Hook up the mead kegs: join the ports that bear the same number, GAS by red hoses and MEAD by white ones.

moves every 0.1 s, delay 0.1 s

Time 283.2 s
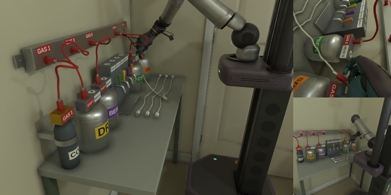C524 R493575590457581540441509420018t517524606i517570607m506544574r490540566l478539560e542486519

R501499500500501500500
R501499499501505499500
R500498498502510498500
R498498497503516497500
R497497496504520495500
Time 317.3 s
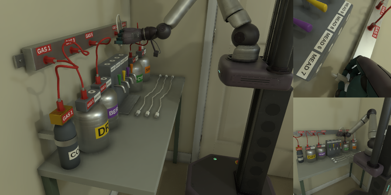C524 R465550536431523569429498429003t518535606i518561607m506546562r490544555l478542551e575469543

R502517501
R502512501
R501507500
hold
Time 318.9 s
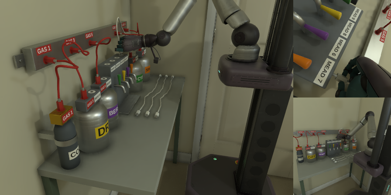C524 R465558536431523568430499429003t518535606i518561607m506546562r490544555l478542551e570475547

Rt501510495i502490495m500499501r500499500
Rt502513493i503488493
Rt502515492i503486492
Rt503517490i503484490
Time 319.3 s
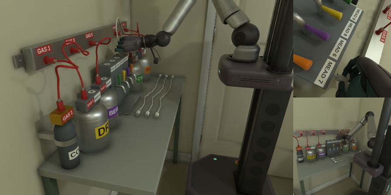C524 R465558536431523568430499429003t518535606i519561607m506545563r490543556l478542551e569475547

Rt503518489i502482489
Rt504523485i504478485
R503501501500500499500t504525483i505476483
R503502501t504525483i506475482
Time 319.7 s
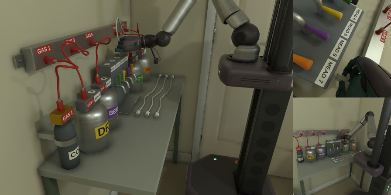C524 R465558536431523568429499429001t518536605i518561607m506545563r490543556l478541551e569475547

R505504501500500498500
R506506502499500497500
R506509503
R507512504e499506508
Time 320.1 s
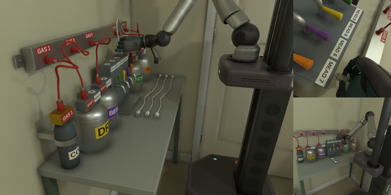C524 R465559536431524568430499429001t517537605i518561607m506545563r490543556l478541551e570475547

R506513504
R506511503
R506511503
hold
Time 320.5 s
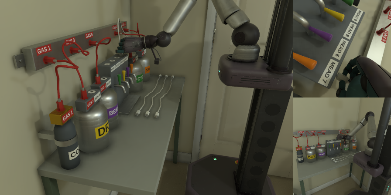C524 R466560536431525568429499429000t517538605i518562607m506545563r490543556l478541551e570476548

hold
hold
hold
R505510503
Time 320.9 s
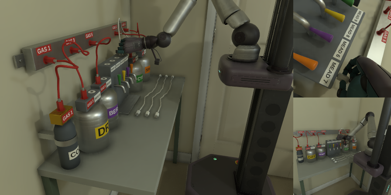C524 R466560536431525568429499429000t516538604i518562607m506545563r490543556l478541551e569476548

R505512504
R505513504
R505514505
hold
R505513504
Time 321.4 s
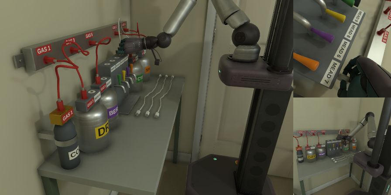C524 R466561536431525568430499429000t515539604i518563607m506545563r490543556l478541551e569477549

hold
R505512504
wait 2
R504509503t504512493i503484492
R503506502t501500500i500499500
R502504501t500498500i500501500
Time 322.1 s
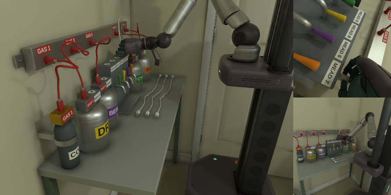C524 R466562536431525568429499429000t514539603i518564608m506545563r490543556l478541551e569477549

R500500500t500495502i500502499
R500496500t500496500i500501499
R501495499t500497500
R501494499
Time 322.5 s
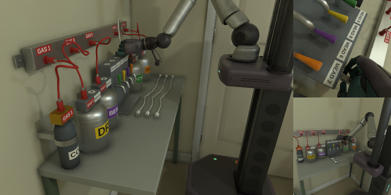C524 R466562537432526568429500429006t514535604i517567608m506545563r490543556l478541551e569477548

R501493499
R501493500
R501494500
Rt501497501i500498500m500499505r500498504l500500503
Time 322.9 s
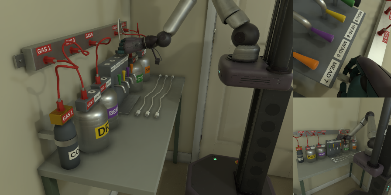C524 R466561537432526568429500429007t514534604i517567608m506545563r490543556l478541551e570475547

Rl500499503
Rt501497501i500499500m500499504r500499504l500500503
Rm500500502l500500501
Rl500499501
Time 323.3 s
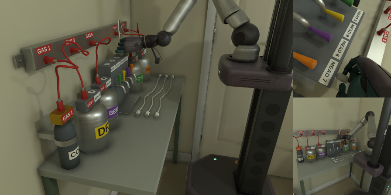C524 R466560536432526568430500429009t515531605i517566608m506543568r490541560l478541554e570475547

hold
R501499500
R501496500l501500500
R501493499499499499500
R500489498498499499500
R500487498498499498500t501500501m500500501r500500501l500500501
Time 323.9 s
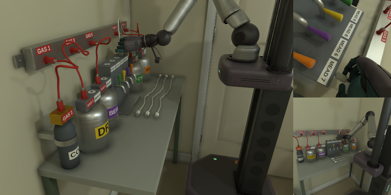C524 R466559536431526568430500429009t515530605i517566608m506544569r490541561l478540555e571474547

R500488498498500498500t501499501m500500503r500500502l500500502
R500490498t502498501m500500504r500499503
R501493499m500500504r500499503l500500502
Rr500500502
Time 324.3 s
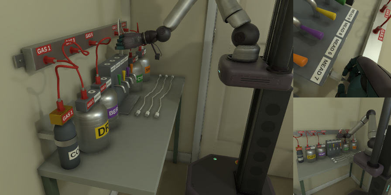C524 R466556536432529567430500429010t517529606i517566608m506543572r490540563l478540557e573471545

Rr500500502l500500502
R501499500m500500501
Re500502504
Rl501499501
hold
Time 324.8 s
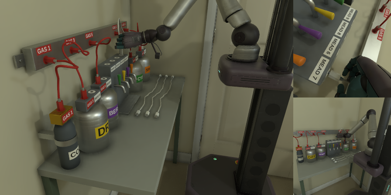C524 R466555536432529567430500429011t517529606i517566608m506543574r490540566l478540559e574470544

hold
Rt500505500i500495500
hold
Ri501495500
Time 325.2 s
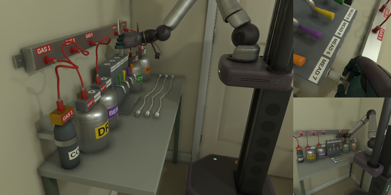C524 R466555536432529567430500429009t517530606i517565608m506543574r490540566l479539560e574471545

Ri501494499
Ri501495500
Rt500501500i500495500
Rt500503500i500495500
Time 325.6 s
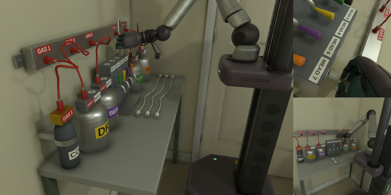C524 R466555536432529567430500429002t517534606i519558608m506543574r490540566l479539560e574471545

Rt500503500i500499499
Rt500503500i500500499
Rt501504497i501493496
Rt502514491i503483490m500500497r500500498l500500498
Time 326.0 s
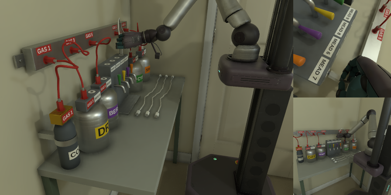C524 R466555536432529567430500429000t517536606i518556608m506543574r490540566l479539560e574471545

Rt504523483i506476481r500500497
Rt504526481i506475479m500500497r500500497l501500497
Ri506476480m500500497r500500497
Rm500500497r500500497l501501498
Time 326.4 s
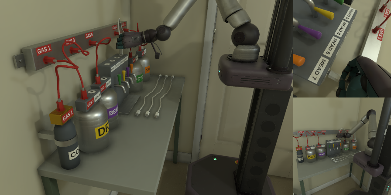C524 R466555535432529567430500429000t518538605i519553607m506543571r490540563l479539557e574471545

Ri506475480m500500497r500500497l501500498
Rm500500497r500500497l500500498
Rm500500497l500500498
Rm500500497r500501497l500500498
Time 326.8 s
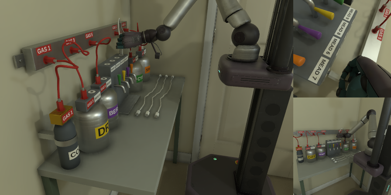C524 R466555535432529567430500429000t518538605i519554607m506543567r490540560l479539554e574471545

hold
Rt504526481m500501498l500501498
R500501500
R500502500r499501499
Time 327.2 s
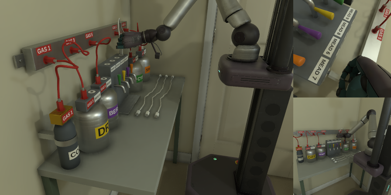C524 R466555535432529567430500429000t518538605i519554607m506544564r490541557l479540552e574471545

R500503500
R500506501499500500500m500501499r499502499l500501500
R501509501
R502513501
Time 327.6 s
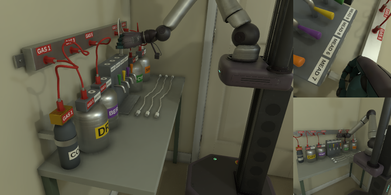C524 R465555535432529567430500429000t518538605i519554607m506545563r490542556l478541551e573471545

R503515501
R503517502
R503517502
hold
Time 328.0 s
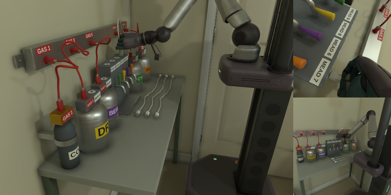C524 R465557535431529567430499429000t516539605i519554608m506545562r490543556l478542551e572472546

hold
hold
R502508501
R501505501
R501501500
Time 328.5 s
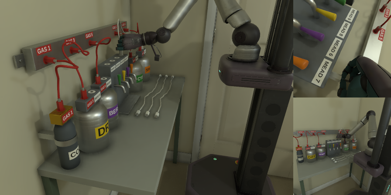C524 R465557535431529567430498429000t516539605i519555608m506545562r490543556l478542551e572473546

R500498500501500499500
R500496500
R500496500
hold
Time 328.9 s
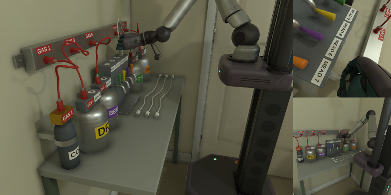C524 R465557535432530567430499429000t516539605i519554608m506545562r490543556l478542551e573472545

R501496500
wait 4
Rt504524482
Rt503518489i504481486m500499503r500499502l500500501
R501498500t501504498i501497496m500499506r500499503l501497503
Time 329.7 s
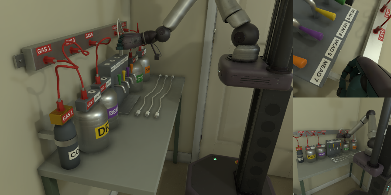C524 R465556535432529567430500429000t517539605i519554608m506545562r490543556l478542551e573471545

Rt500492502i499509500m500498508r500498508l501498505
Rt499490503i498511500m500500506r500499505
Rt499489502i498510500m500500503l500500503
Rt500496500i499504500m500500502r500500502
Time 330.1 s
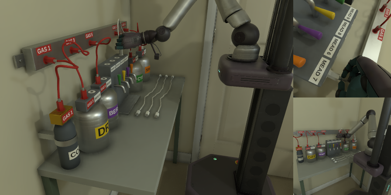C524 R465555535432529567430500429005t518533607i518561607m506543570r490541563l479539556e573471545

Rm500500502l500500502
Ri500499500m500500503r500500502
Rr500500502l501500502
hold
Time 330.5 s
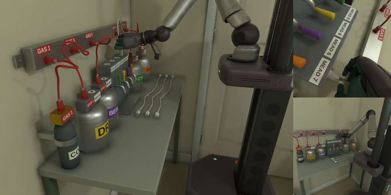C524 R465556535432529567430500429011t518529607i517565608m506544574r490541565l478539558e573471545

R503500499
R505499497
R511498491
R517496485499501499500e506492492
R523498479495504498500
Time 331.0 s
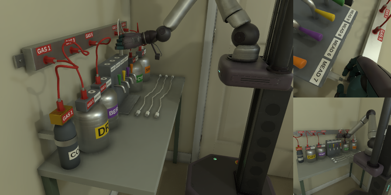C524 R466556535432529567430500429011t518529607i517565608m506544574r490541566l479539559e573471544

R527501476491507495500
R528506474487510493500
R528510474484513491500
R528513474483515490500
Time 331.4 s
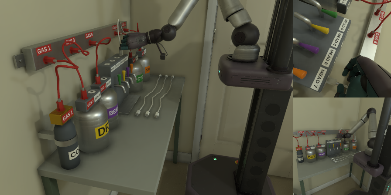C524 R473556528437537568426497433011t518529607i517565608m506544574r490541566l479539559e575467539

R528514475482516490500
R528515475481516489500e502492483
R528515475481515489500
R528515475481515489500
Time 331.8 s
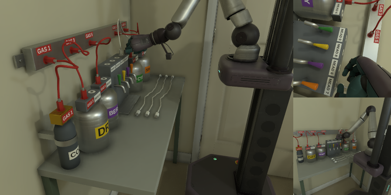C524 R482561520452555568416494446011t518529607i517565608m506544574r490541566l479539559e576463532

R528515475481515489500
R526517475480515490500
R525519476480515492500
R523523476479515493500
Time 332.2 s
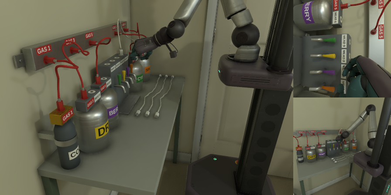C524 R491567511470573561408494462011t518529607i517565608m506544574r490541566l479539559e576462529

R521526476479515494500e485510508
R520527476478515495500e483514512
R520528477478515496500
R520529477478514496500
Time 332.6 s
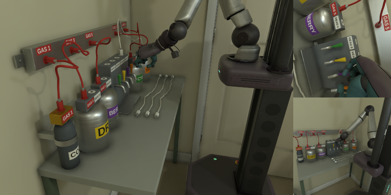C524 R497575503483587547403493478011t518529607i517565608m506544574r490541566l479539559e573464530

R520529477478514496500
R519531478477514497500
R518533479477513497500
R517537481476512498500e473537529
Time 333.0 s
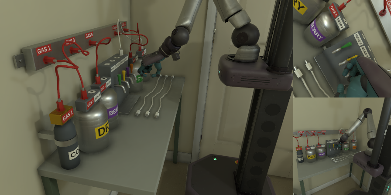C524 R503585495492596527400493495011t518529607i517565608m506544574r490541566l479539559e567469534

R516540482476511499500e471546535
R514543483475510499500e471556540
R514544484475510500500e474563543
R514544484475509500500e479570543
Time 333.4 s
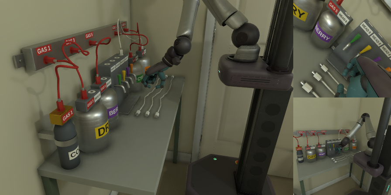C524 R508597488495600502401495509011t518529607i517565608m506544574r490541566l479539559e558482544

R513542485476509500500e485573543
R511535487480508500500
R509527490484506500500
R506516494
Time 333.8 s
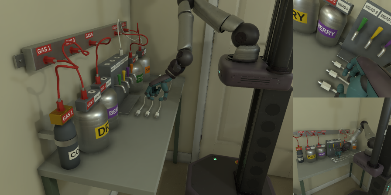C524 R511610482494597478402499519011t518529607i517565608m506544574r490541566l479539559e553503557

hold
hold
hold
hold
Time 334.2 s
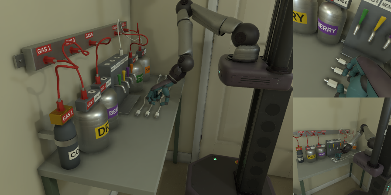C524 R513614480493595470403500522011t518529607i517565608m506544574r490541566l479539559e552511561

R500506498t499497500i499503500
R499512495
R498519492i500503500
R498522491i500501500
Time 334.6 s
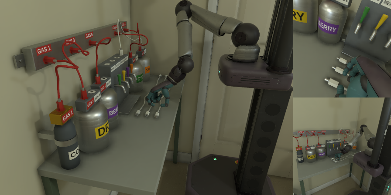C524 R512616480493595470403500523014t517526607i517568608m506544574r490541566l479539559e551513561

R501521491
R504518493500499501500
R507513495499498501500
R509510497499497501500e500516504
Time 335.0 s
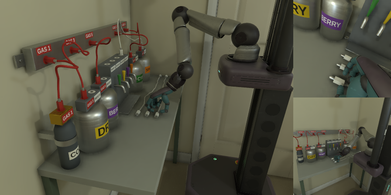C524 R512623477493595470402500522015t517526607i517568608m506544574r490541566l479539559e547520559

R510508499500496500500e502512505
R510508499500495500500e502509505
R508507499500495500500
R506506500500496500500
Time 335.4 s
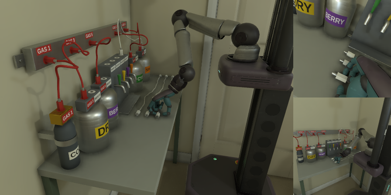C524 R515625476494595469402500518015t517526607i517568608m506544574r490541566l479539559e547524560

hold
R502502500
Rt500499500
Rt500498500
